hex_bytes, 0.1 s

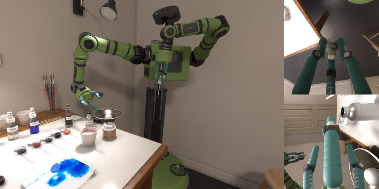R -230 236 737, 65 20 -73, -54 80 -27, 69. L 97 103 764, -8 100 -4, 50 8 86, 25. Camera 353, 1 23 97, 100 -5 0

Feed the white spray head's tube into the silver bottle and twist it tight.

83D82F7F37C983485A4A58008277E97D77D97EFFFF
